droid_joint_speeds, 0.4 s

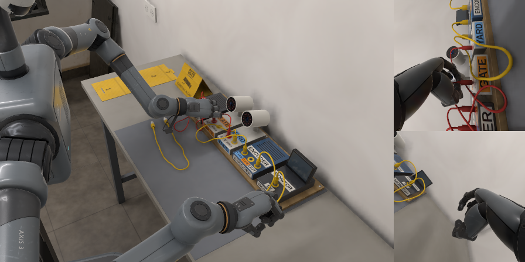R joints -16 81 -8 125 -3 -25 61, 557 -340 210, 57 -13 -81, 79 35 50, 13, tips 17 26 108, 26 66 109, 6 44 75, -13 40 67. L joints 43 68 -86 102 -43 -54 77, 613 248 78, 72 48 -50, -68 65 -34, 0, tips 17 -41 105, 25 -55 108, 6 -45 64, -14 -43 56. Torso joints 727. Base. Camera 251 -788 927, 21 73 -65, 97 -26 1

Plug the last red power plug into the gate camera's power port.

[-0.02, 0.00, 0.01, 0.00, 0.00, 0.00, 0.00, 0.87, 0.000, 0.000, 0.000, 0.000, 0.000, 0.000, 0.000, 0.000, 0.000, 0.000, 0.000, 0.000, 0.00, -0.01, 0.00, -0.02, 0.00, 0.01, 0.00, 1.00, 0.000, 0.000, 0.000, 0.000, 0.000, 0.000, 0.000, 0.000, 0.000, 0.000, 0.000, 0.000, 0.000, 0.000, 0.000, 0.000]
